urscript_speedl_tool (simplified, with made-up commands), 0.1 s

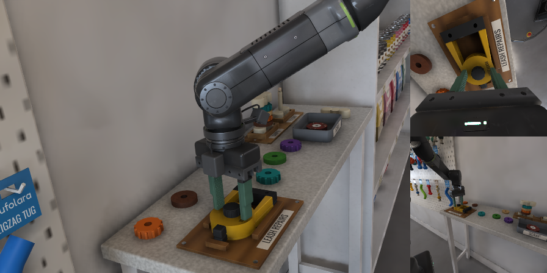R 7 366 645, 0 100 -1, 71 -1 -71, 54. Base. Camera 416, -4 34 94, 99 11 0

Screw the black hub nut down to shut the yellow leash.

speedl(in_tool([0.000, 0.000, 0.000, 0.00, 0.00, 0.00]), a=5)
rq_move(115)
set_base([0.000, 0.000, 0.00])
